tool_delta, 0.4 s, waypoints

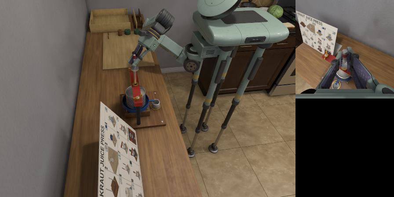R -60 548 786, -59 66 -46, -63 -1 78, 11. Base. Camera 907, 1 71 70, 100 -1 0

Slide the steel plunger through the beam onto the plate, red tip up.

R472500523500500500489 B500500500
